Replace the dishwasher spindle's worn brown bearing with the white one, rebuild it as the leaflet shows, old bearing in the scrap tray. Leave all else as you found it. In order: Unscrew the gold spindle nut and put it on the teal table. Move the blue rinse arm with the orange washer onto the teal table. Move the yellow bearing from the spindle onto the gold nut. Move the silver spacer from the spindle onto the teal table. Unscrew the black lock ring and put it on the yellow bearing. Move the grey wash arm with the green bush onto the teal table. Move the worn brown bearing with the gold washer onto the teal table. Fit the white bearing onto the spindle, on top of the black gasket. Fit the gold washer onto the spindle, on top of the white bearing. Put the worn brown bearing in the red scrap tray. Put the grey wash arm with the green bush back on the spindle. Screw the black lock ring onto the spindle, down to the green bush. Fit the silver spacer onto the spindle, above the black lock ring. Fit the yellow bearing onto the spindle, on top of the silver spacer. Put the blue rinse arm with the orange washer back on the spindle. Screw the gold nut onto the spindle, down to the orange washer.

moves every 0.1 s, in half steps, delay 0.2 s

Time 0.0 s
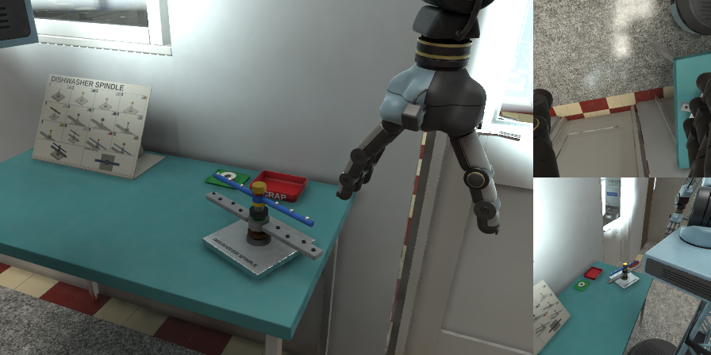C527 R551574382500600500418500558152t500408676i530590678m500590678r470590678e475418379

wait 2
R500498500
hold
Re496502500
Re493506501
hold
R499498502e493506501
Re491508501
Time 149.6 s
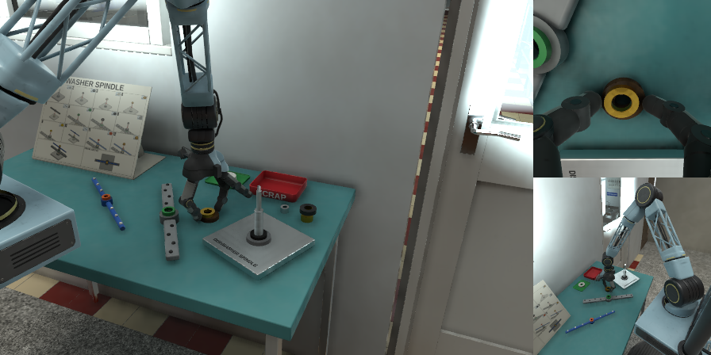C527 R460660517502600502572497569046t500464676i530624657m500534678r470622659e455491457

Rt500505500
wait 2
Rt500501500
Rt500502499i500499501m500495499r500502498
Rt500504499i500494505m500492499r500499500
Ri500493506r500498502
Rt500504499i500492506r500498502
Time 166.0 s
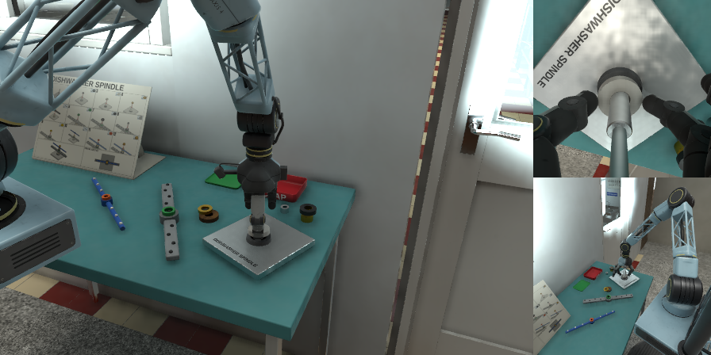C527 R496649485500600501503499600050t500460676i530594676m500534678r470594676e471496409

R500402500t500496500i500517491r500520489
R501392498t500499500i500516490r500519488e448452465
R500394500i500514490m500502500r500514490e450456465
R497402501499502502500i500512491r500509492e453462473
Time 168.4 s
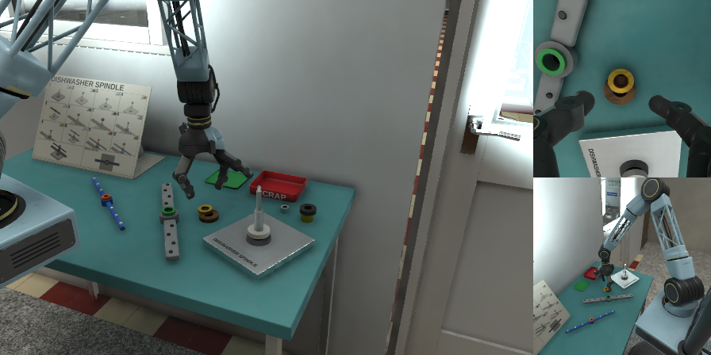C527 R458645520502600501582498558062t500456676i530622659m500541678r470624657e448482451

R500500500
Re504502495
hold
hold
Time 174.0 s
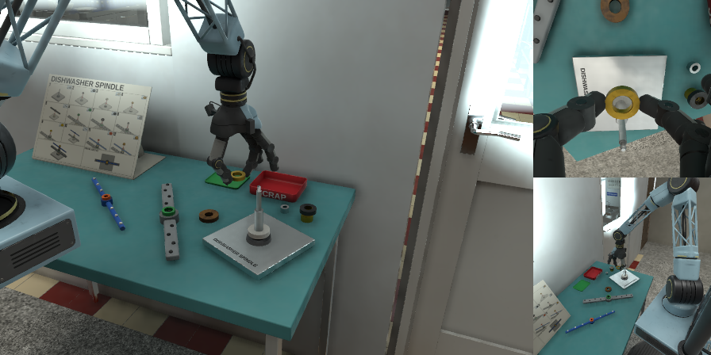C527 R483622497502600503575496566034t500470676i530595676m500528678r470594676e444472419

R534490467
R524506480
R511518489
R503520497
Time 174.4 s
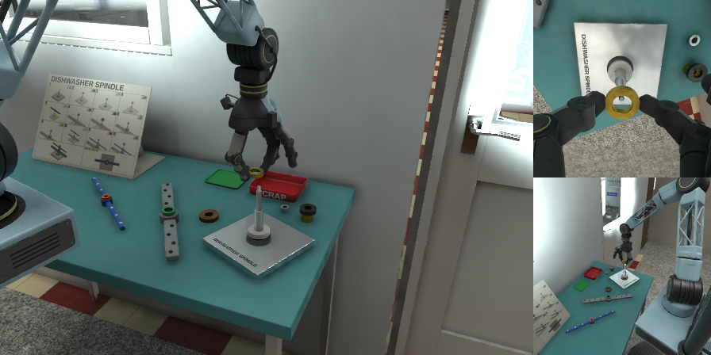C527 R494614486502600502572497569034t500470676i530595676m500528678r470594676e443472410

hold
R499504502
hold
hold
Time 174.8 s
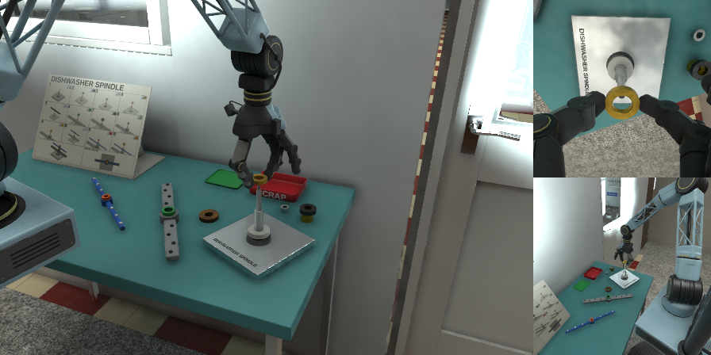C527 R496618484501600502572498569034t500470676i530595676m500528678r470594676e445473410

R500508500
R498518499
R498532499e521514502
R500542500e528520505
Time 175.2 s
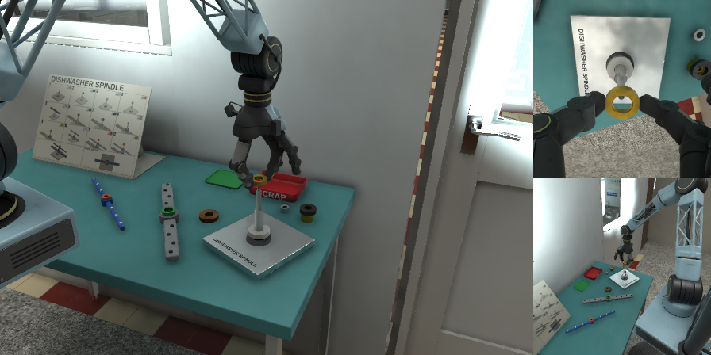C527 R496619484502600502573497569034t500470676i530595676m500528678r470594676e446473411

R500554500e534524512
R500560500e533524519
R500556500e530524517
R500544500e524520515
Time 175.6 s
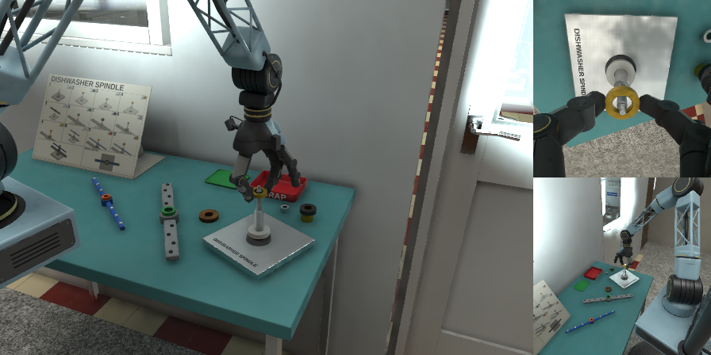C527 R496627484501600502572498569034t500470676i530595676m500528678r470594676e451477412

R499530502501500498500e517514512
R498522499
R498526499
R498534499
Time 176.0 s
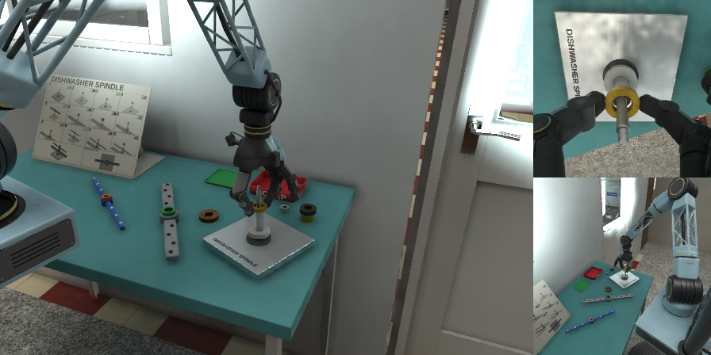C527 R496636484501600502572498569034t500470676i530595676m500528678r470594676e457482415

R500542500
R499546502
R498538499
R500526500
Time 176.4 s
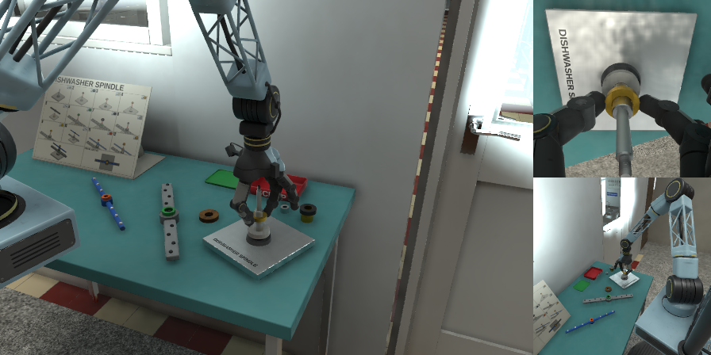C527 R496644484502600502572497569034t500470676i530595676m500528678r470594676e460485418

R500510500
hold
hold
hold
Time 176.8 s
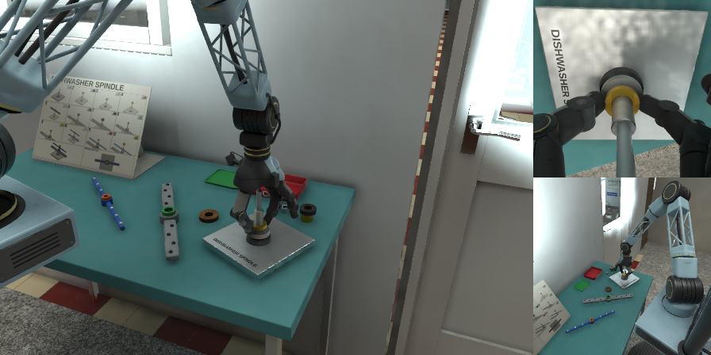C527 R496649484502600502572497569034t500470676i530595676m500528678r470594676e463488421

Rt500506498m500490497
Rt500502499m500496499
Rt500499500m500501500
R500498500
R500488500t500499500m500501500
R500472500m500501500
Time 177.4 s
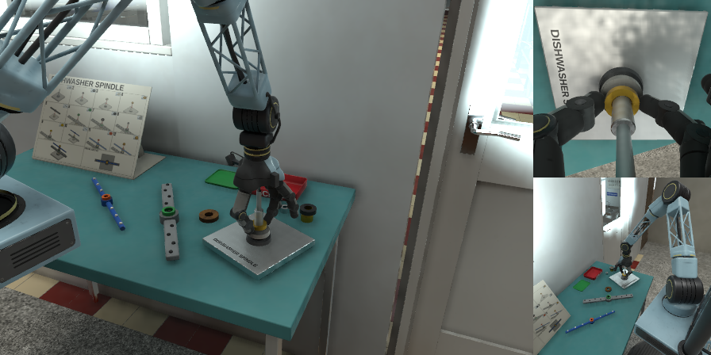C527 R496649484502600502572497569036t500469676i530595676m500528678r470594676e463487421

R498444499t500497500i500510495m500503500r500510495e475476472
R498420499499500502500t500493500i500517491m500507500r500516492
R501402498t500490500i500517491m500510500r500522488
R502396501t500490500i500516489m500509500r500516490
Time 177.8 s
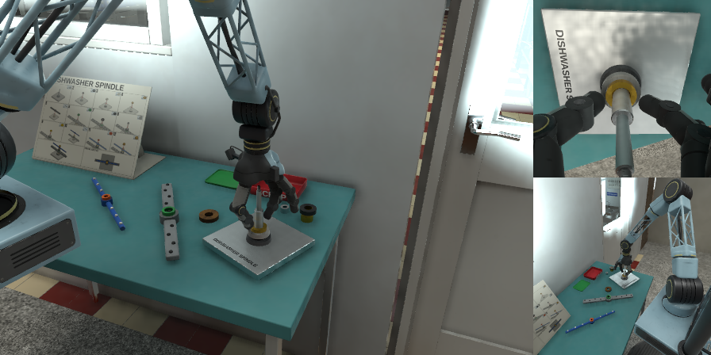C527 R496643484502600502572497569039t500468676i530596676m500530678r470596675e460485418

R502404501i500514489r500514490
R499422502i500512491r500509493e458470480
R491448511r500507494e472482490
R478472521499502502500e483490504
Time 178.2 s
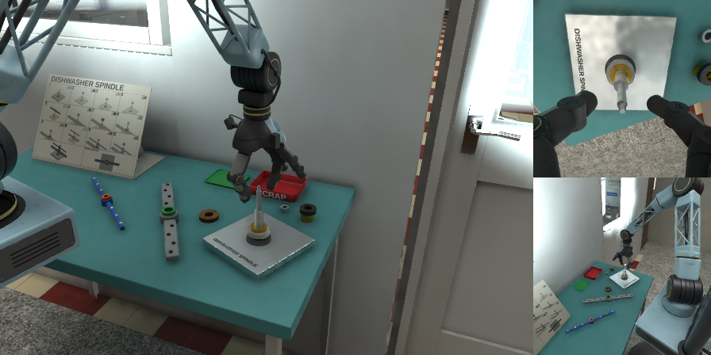C527 R496623484502600502572497569058t500458676i530616663m500540678r470618663e449475412

R460500537i500501499r500502498e494496524
R445522553r500503497e504502541
R434546563499502502500e515510556
R429558565499504502500e520518565
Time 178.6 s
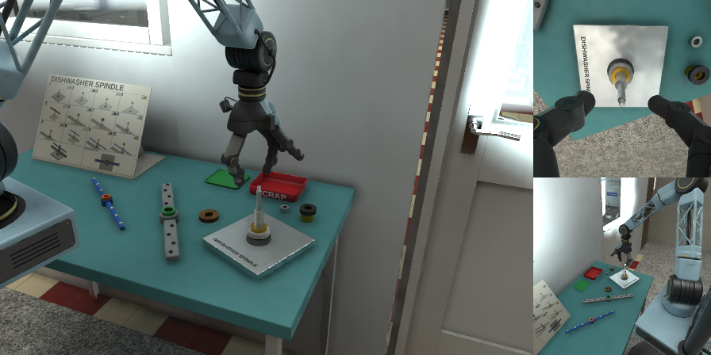C527 R492617488502600502573498568060t500457676i530624657m500540678r470622659e444472412

R429566565500504500500e521522572
R429568563500504500500e522526577
R433570560500504500500e520528580
R437572556e517530583
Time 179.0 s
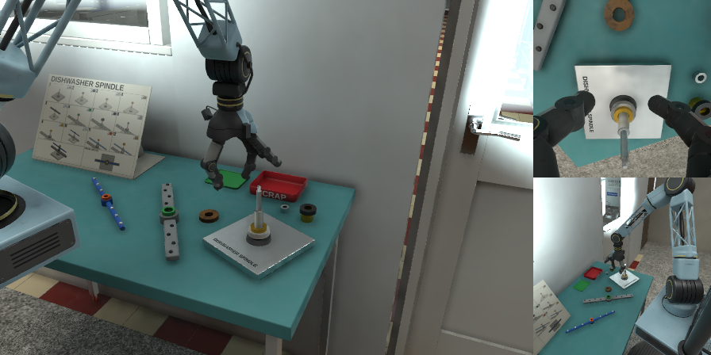C527 R478628501501600501575499567060t500457676i530625657m500540678r470622659e448476425

R447564547500502500500r500504496e513530575
R458554538e510526563
R474538526e505520544
R483526514e503512528
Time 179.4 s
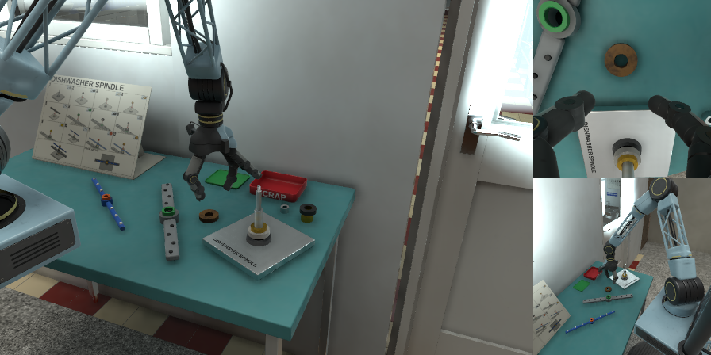C527 R465642513500600500576500565060t500457676i530625657m500540678r470622659e452482442

R493512506e502504512
Re501500503
hold
hold
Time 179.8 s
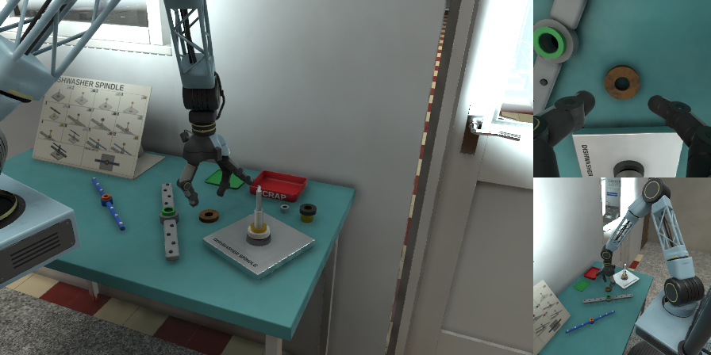C527 R461648516500600500576500565060t500457676i530625657m500540678r470622659e453485449

R499506502
R499516502
R500534500
R500546500
R500550500
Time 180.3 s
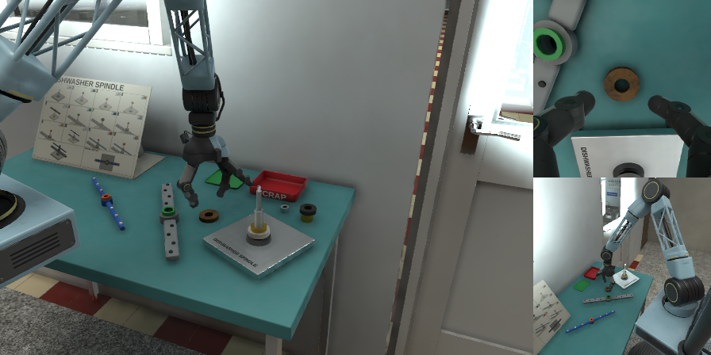C527 R461649517500600500576499565060t500457676i530625657m500540678r470622659e453486450

R500544500
R501532498
R498520499e506512511
R498510499e505506504
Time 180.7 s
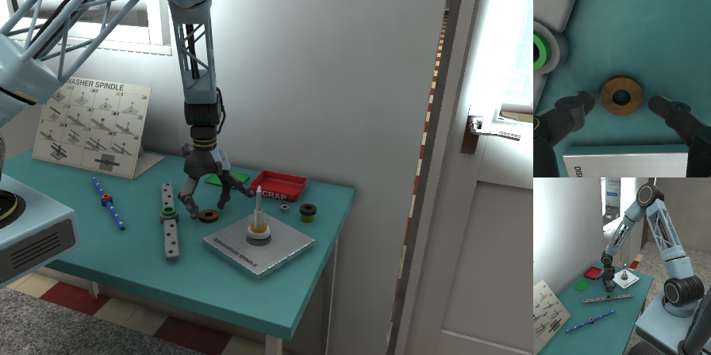C527 R461659517500600500576500565060t500457676i530625657m500540678r470622659e456491456

hold
hold
hold
Rt500503500m500497500r500503498
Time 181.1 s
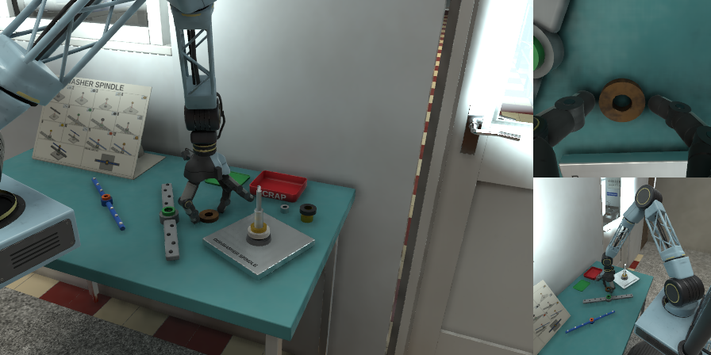C527 R461661517500600500576499565061t500457676i530625657m500541678r470622659e457493457

R501502498500502500500t500505500m500495500
hold
R500504500500500500500t500505500m500495500
Rt500505500m500495500
hold
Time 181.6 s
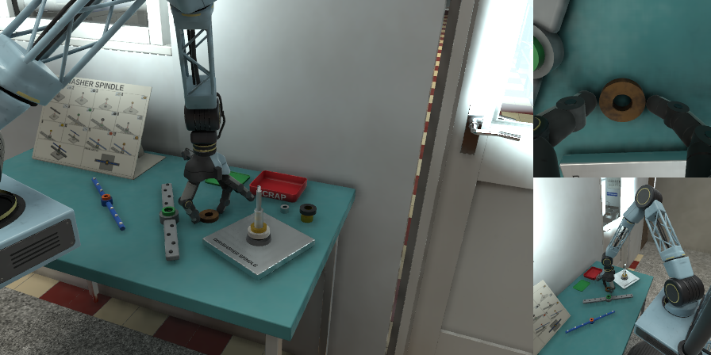C527 R461661516500600500577500564056t500459676i530625657m500538678r470624657e457493457

Rt500505500m500495500
Rt500505500m500500501
Rt500503499i500499501m500496499r500499501
Rt500507499i500494505m500489498r500494505
R501502498t500511497i500493506m500482495r500493506
Rt500512497i500493506r500492506
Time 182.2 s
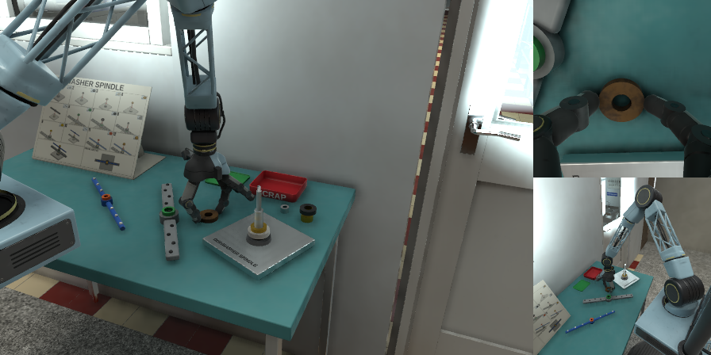C527 R461661517500600500576500565050t500462676i530625657m500535678r470625657e457493457

R503500499t500513497i500492506m500483495r500492506
R502498501i500492506m500483496r500492506
R500496500i500492506r500492505
R500492500i500492505r500492505
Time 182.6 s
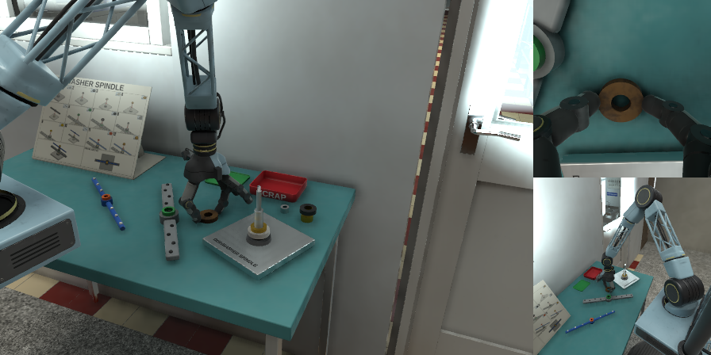C527 R461661516500600500576500564047t500463675i530617663m500532677r470616664e457493457

R500490500i500492505r500492505
R500486500i500493504r500492505
R498482499i500492504r500492505
R500476500r500492504
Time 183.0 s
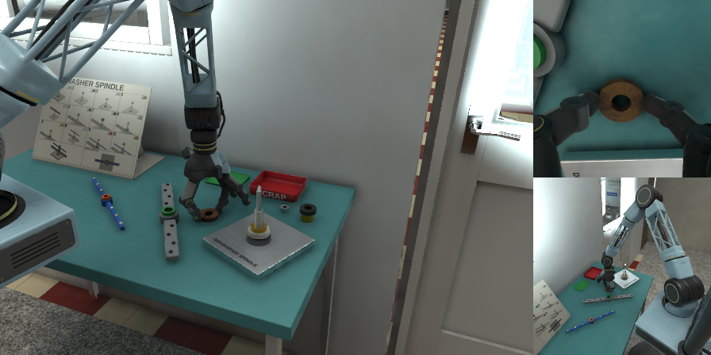C527 R461660516500600500576499564047t500463675i530607670m500533678r470607670e457492456

R500476500i500494503r500494503
R500478500i500494502
R500486500i500495502r500497501
hold
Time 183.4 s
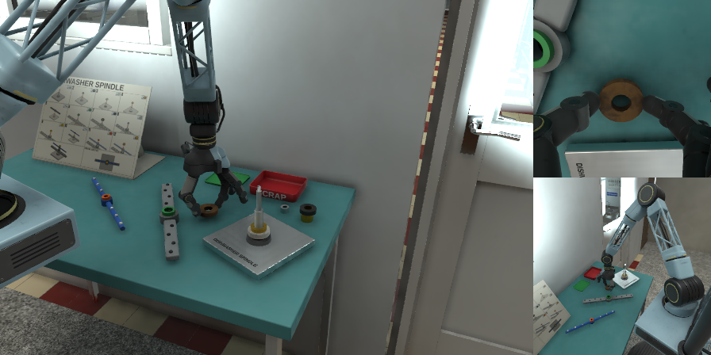C527 R461656516500600501576499565047t500463675i530599674m500533678r470597675e455489454

hold
hold
hold
R508496508
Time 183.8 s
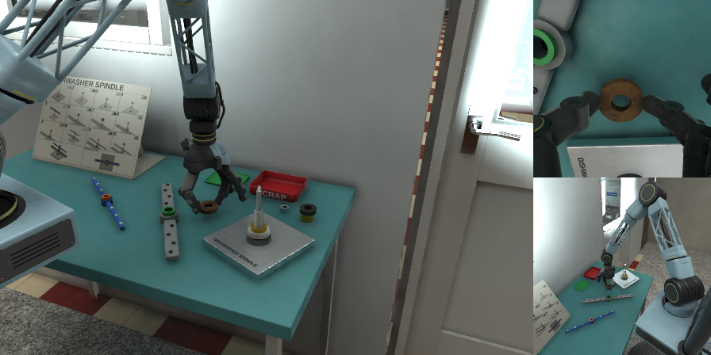C527 R461654516500600500576499565047t500463675i530594676m500533678r470594676e455488453

R519490517500502500500
R536484533500508500500
R551478548500514500500e518516499
R567476563500522500500e523524508
R577478570501528498500e523530517
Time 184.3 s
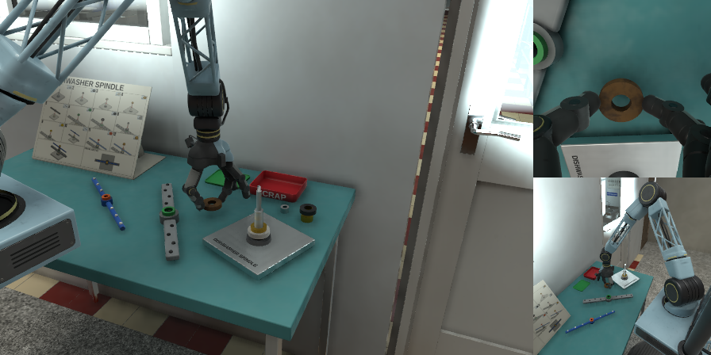C527 R465652520500600500578499563047t500463675i530594676m500533678r470594676e456489453

R581482576501532498500
R582484578501534498500
R583488577501534498500
R583490577501534498500e520548539
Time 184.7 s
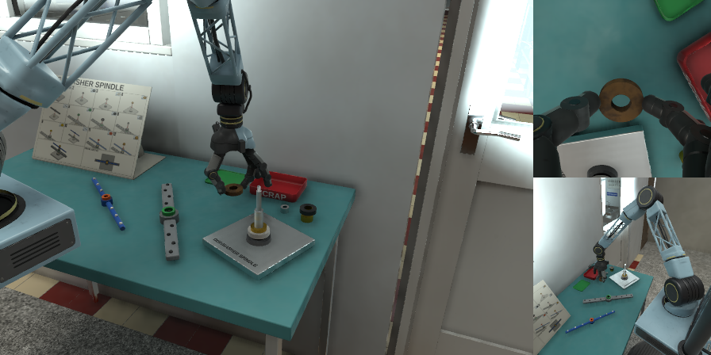C527 R479648533501600500588499547046t500463675i530594676m500533678r470594676e461495455

R581492574501530498500
R578494572501526498500
R565496562501520498500
R552498551501514498500
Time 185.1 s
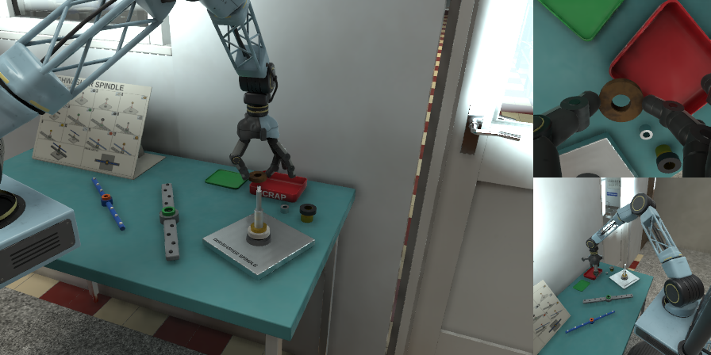C527 R494646547500600500596500528046t500463675i530594676m500533678r470594676e465505464

R538498534
R525498522
R511500511503500499500
hold
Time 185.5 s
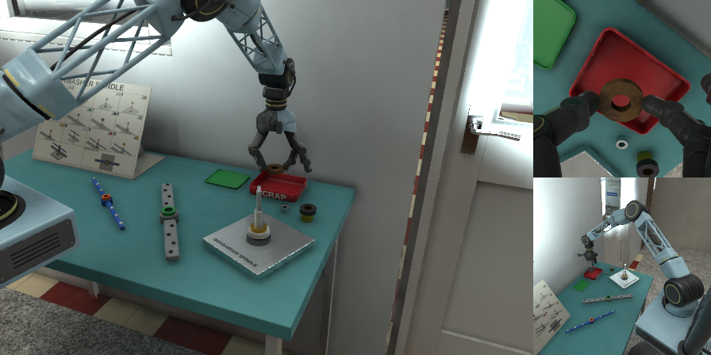C527 R507645560500600499599500515046t500463675i530594676m500533678r470594676e467514471

hold
hold
hold
R503506493
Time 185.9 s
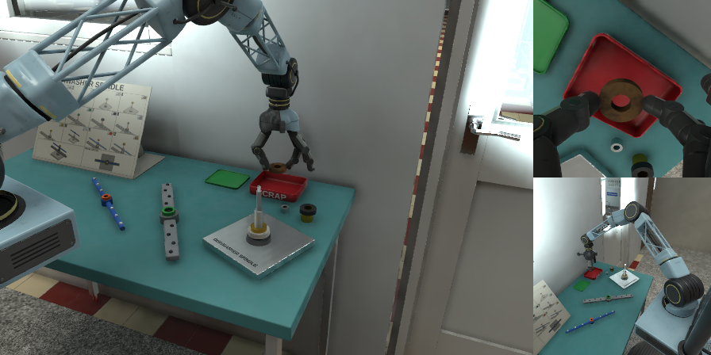C527 R509645561501600500599499515046t500463675i530594676m500533678r470594676e467515471

R504516486500502500500
R506536481e513514495
R506550481500502500500e518524499
R505556487e516528503
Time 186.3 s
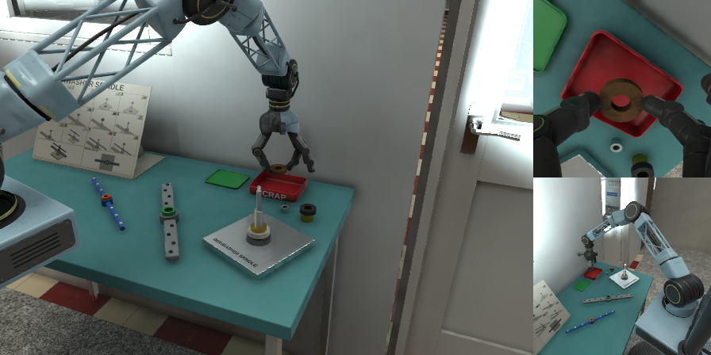C527 R509647560501600501599499515046t500463675i530594676m500533678r470594676e468515471

R502550494e511526509
R500536500e507520509
R500524500e504514506
R500512500
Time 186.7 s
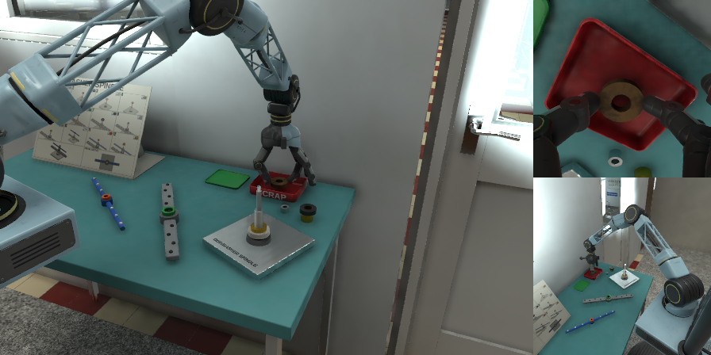C527 R510657557501600500599499514046t500463675i530594676m500533678r470594676e471520472

hold
hold
hold
Rt500506499m500491498
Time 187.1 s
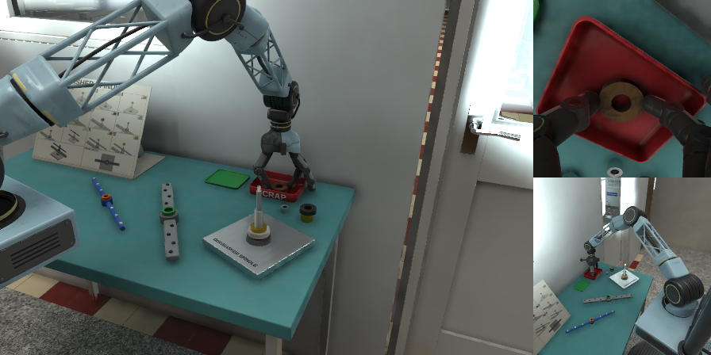C527 R510660557501600500599499514046t500463675i530594676m500533678r470594676e471522472

Rt500501500m500499500
Rt500499500m500501500
R501498498t500499500
R501486498t500499500m500500499
R500472500t500499500m500501500
R498452499t500495500i500502499m500505500r500502499
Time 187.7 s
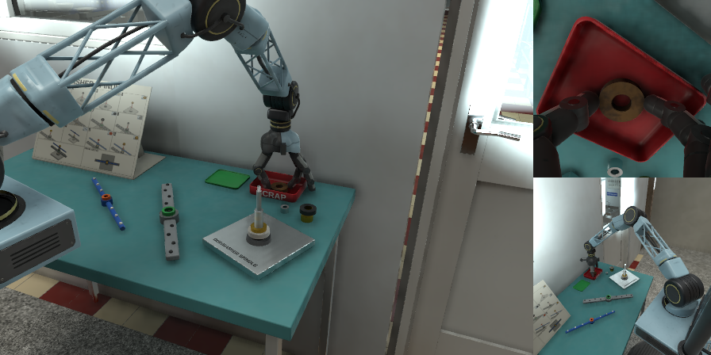C527 R510660557501600500599499514050t500462676i530594676m500535678r470594676e471522472

R491442496i500515492m500507500r500515492
R476440485i500520489r500520489
R455448472499498502500i500518490m500503500r500520488e479444472
R431462458i500514490r500517488e474436465
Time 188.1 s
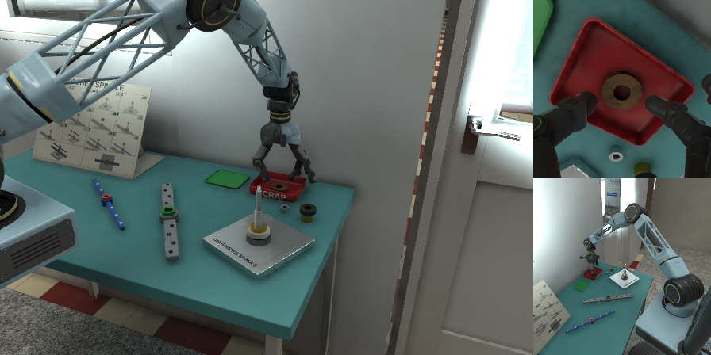C527 R510652557501600501599499514056t500459676i530597675m500538678r470598675e469516470

R411474449499496502500i500512491r500511491e465432465
R398486443r500508494e459432469
R397492441499496502500i500506495e460438472
R400500438499496502500e460446476
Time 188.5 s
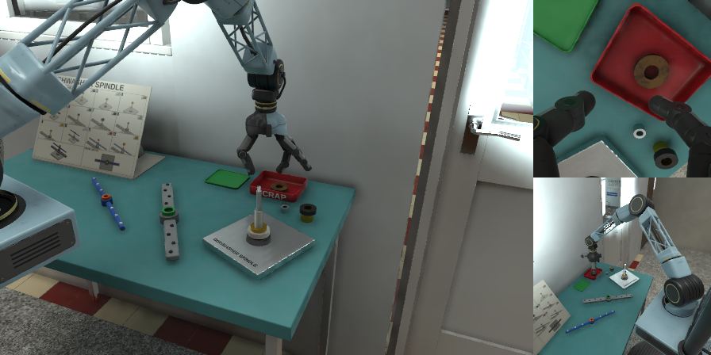C527 R497644549501600501599499515061t500457676i530619662m500541678r470620660e463503464

R400504440499494502500e460452481
R399506442i500503497e459456485
R399508442499496502500e459458489
R400510440497496501500e457462493
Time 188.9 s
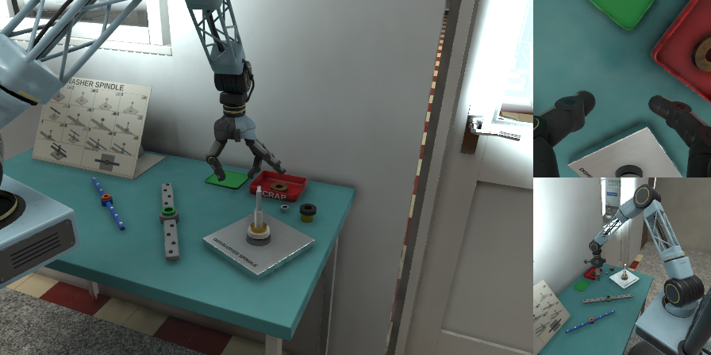C527 R476643537501600501598499518061t500457676i530622659m500541678r470624657e454491459

R400510440497496501500
R399512442499496502500
R404512444499496502500
R416508451
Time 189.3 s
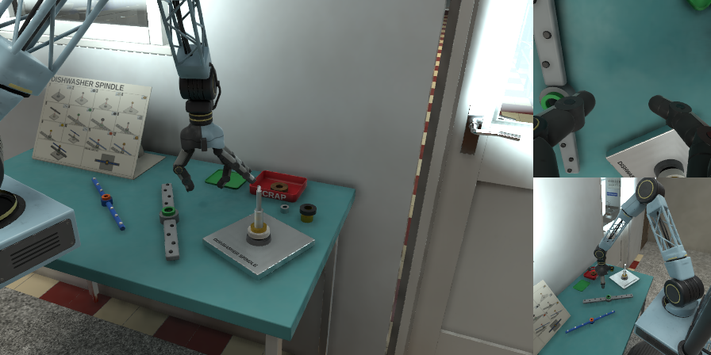C527 R456645525501600500598499521061t500457676i530622659m500541678r470624657e444482458

R434506461499498502500
R453504473
R470502483e494494498
R486500492e502500496
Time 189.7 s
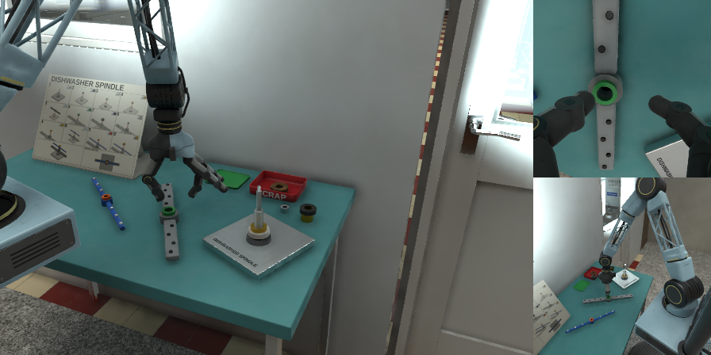C527 R439647515501600501597499523061t500457676i530622659m500541678r470624657e435476459

hold
hold
hold
R501508498
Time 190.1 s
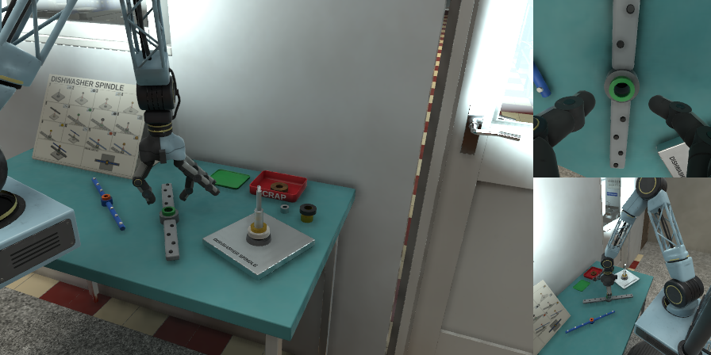C527 R435647513500600500597500523061t500457676i530622659m500541678r470624657e433476459

R501518498
R498534499
R498546499500502500500
R500548500
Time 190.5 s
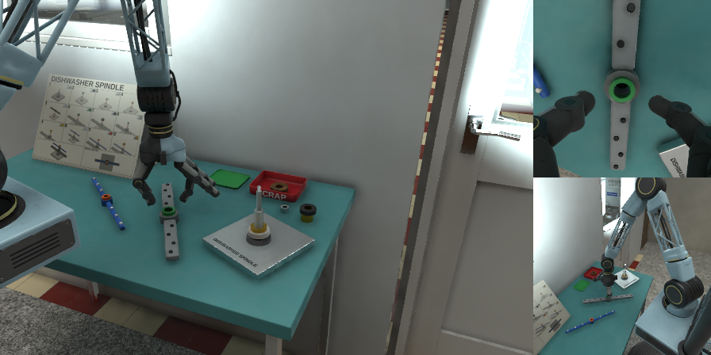C527 R435649512500600500597500523061t500457676i530622659m500541678r470624657e434477460

R500544500
R500532500
R500522500
hold
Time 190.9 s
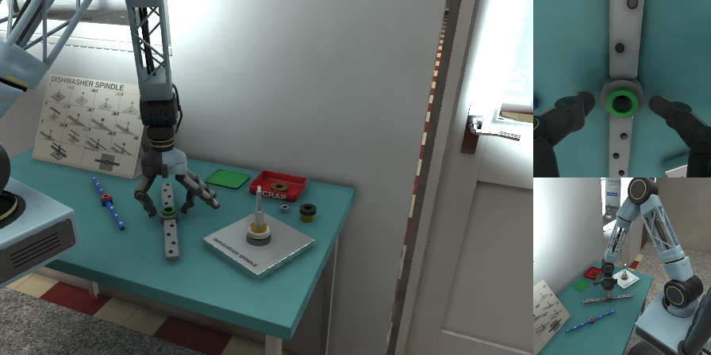C527 R435658512500600500597500522061t500457676i530622659m500541678r470624657e436482468

R500502500
hold
hold
Rt500503500i500502498m500497500
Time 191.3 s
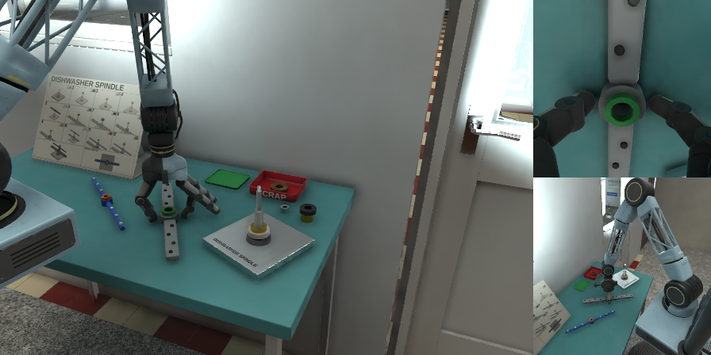C527 R435661513500600500597500522061t500457676i530622659m500541678r470624657e435484471

R499500502t500505500m500495500
hold
Rt500505500i500503497m500495500
Rt500505500m500495500
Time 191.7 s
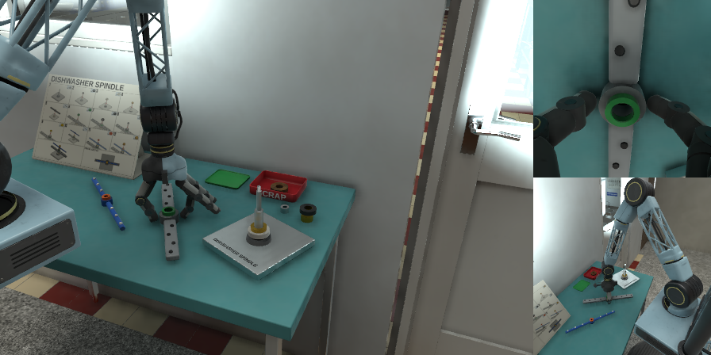C527 R435661513500600500597500522056t500459676i530622660m500538678r470624657e435483472

Rt500505500m500495500
Rt500500501m500499500
Rt500506499i500502498m500489498r500498501
R501494498t500514496i500498501m500478493r500495505
R500488500t500520494i500495504m500470490r500493506
R500476500i500493505r500492506
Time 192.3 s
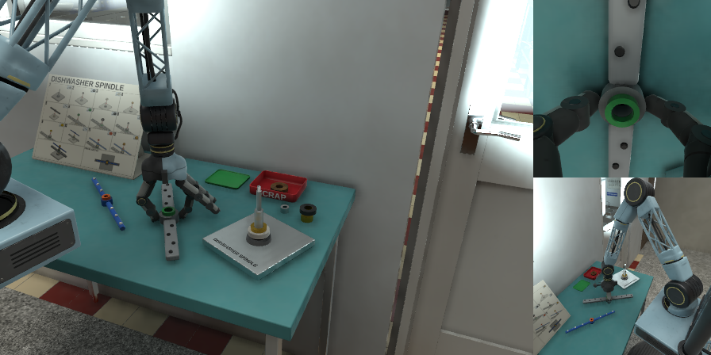C527 R435661513500600500597500522048t500463676i530620661m500534678r470623658e435484472

R500468500t500520494i500495504m500471490r500492506
R500466500i500497502r500492506e504482465
R500474500i500499500r500492505e505488472
R502486501i500499500r500492505
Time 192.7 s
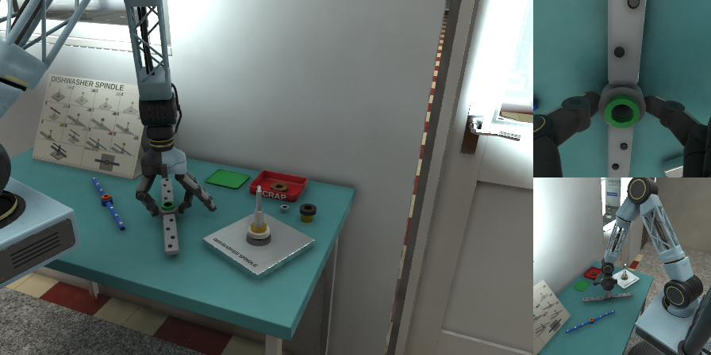C527 R435656513500600500597500522046t500465675i530609670m500533678r470614665e434481468

R500494500i500496502r500492505
Ri500493504r500492505
Ri500492504r500492504
hold
